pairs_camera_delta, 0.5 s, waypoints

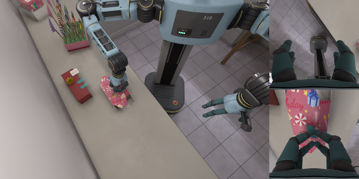R -87 -9 817, -7 49 87, 82 -47 33, 0, tips 19 -6 131, 19 6 130, -19 7 131, -19 -5 131. L 343 91 570, 2 43 90, -99 -11 8, 112, tips 19 66 131, 19 -66 131, -19 -66 131, -19 66 131. Base. Camera 1680, -2 -43 -90

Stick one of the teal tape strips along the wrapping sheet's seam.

R: position x=+3 y=+0 z=+4 rotation rx=+7.7 ry=+17.2 rz=-9.6 thumb thumb_x=+0 thumb_y=+3 thumb_z=-1 index index_x=+0 index_y=-4 index_z=-2 middle middle_x=+0 middle_y=-5 middle_z=-2 ring ring_x=+0 ring_y=+6 ring_z=-2 | base forward=+0 left=+0 turn_left=+0.0
